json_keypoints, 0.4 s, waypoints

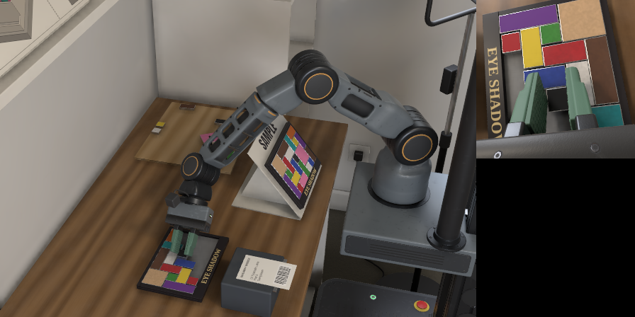R 524 362 39, 2 74 -67, 100 -3 0, 22. Base. Camera 110 1479 1111, 20 -80 -57, -97 -25 1
{"arm": {"points": [521.6, 273.3, 119.4, 503.1, 362.9, 39.0, 545.3, 361.7, 39.1]}, "base": [0.0, 0.0, 0.000]}

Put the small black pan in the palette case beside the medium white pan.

{"arm": {"points": [521.1, 273.2, 119.5, 495.2, 363.1, 39.1, 552.4, 361.4, 39.2]}}
